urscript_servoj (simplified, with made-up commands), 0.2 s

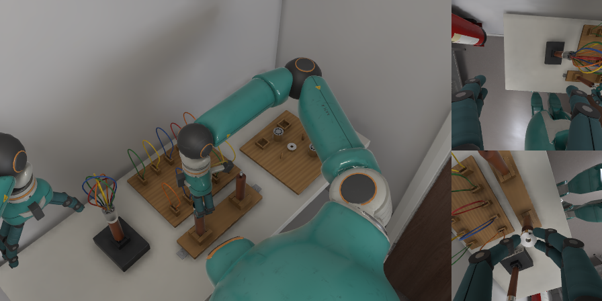R joints 90 55 -66 125 -87 92 112, 352 -102 174, 1 1 -100, -92 39 0, 19, tips 0 -18 145, 12 18 146, -12 19 146. L joints 113 71 -71 103 -67 102 -31, 430 209 352, 2 1 -100, 0 -100 -1, 126, tips 0 75 145, 12 -74 147, -12 -74 147. Torso joints 471. Base. Camera -105 275 1155, 42 -43 -80, -72 -70 0
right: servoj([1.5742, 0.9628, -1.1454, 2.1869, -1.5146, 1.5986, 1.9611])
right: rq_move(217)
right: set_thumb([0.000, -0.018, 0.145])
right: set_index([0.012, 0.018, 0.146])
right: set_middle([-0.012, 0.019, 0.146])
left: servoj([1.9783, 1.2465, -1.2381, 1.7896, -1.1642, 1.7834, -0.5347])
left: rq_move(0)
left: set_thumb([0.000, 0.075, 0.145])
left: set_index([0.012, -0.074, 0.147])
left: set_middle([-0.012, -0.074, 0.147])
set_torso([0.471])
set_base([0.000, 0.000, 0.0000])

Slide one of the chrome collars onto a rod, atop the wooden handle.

right: servoj([1.5694, 0.9606, -1.1492, 2.1876, -1.5210, 1.5958, 1.9624])
right: rq_move(248)
right: set_thumb([0.000, -0.013, 0.144])
right: set_index([0.012, 0.014, 0.145])
right: set_middle([-0.012, 0.014, 0.145])
